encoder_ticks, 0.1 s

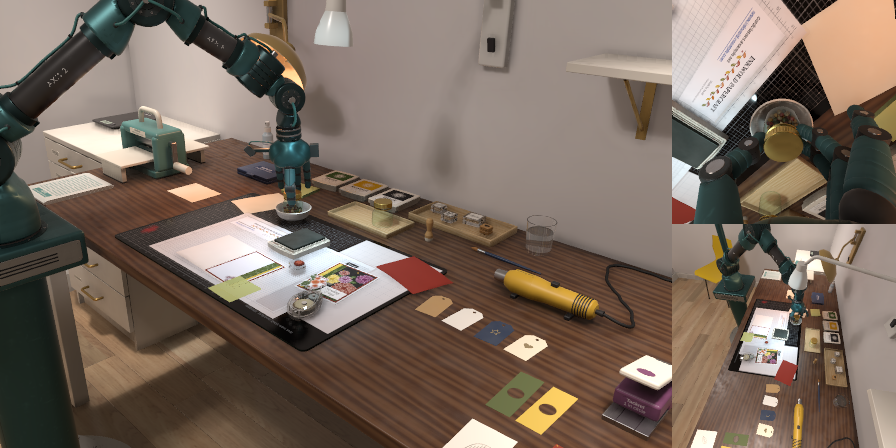R joints 28 45 89 -3 44 -70, 599 -289 67, 5 1 -100, 71 70 5, 32, tips 0 -29 144, 35 79 145, 12 22 146, -12 22 146, -35 78 145. Camera -349 -1378 607, 65 65 -39, 70 -71 0
2363,2558,3056,2015,2551,1248,32,0,-29,144,35,79,145,12,22,146,-12,22,146,-35,78,145

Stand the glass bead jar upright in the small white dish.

2363,2560,3058,2016,2546,1248,17,0,-15,140,35,79,145,12,11,143,-12,10,143,-35,78,145
